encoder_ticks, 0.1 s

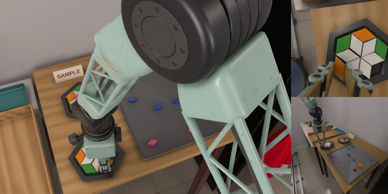R joints -24 35 122 -2 23 -49, 613 251 70, 1 -1 -100, 96 -27 2, 26. Torso joints 149. Camera 184 320 1026, 53 -25 -81, -38 -92 4
1778,2445,3439,2020,2304,1496,26,149

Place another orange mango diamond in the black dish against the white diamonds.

1780,2446,3437,2041,2307,1472,25,149
